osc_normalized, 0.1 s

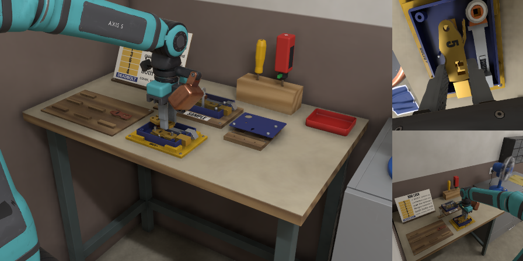R 502 -109 53, 1 1 -100, 99 -16 0, 26. Camera -407 -599 582, 80 36 -47, 41 -91 0

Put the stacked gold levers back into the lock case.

[0.000, 0.000, 0.000, 0.000, 0.000, 0.000, 0.70]
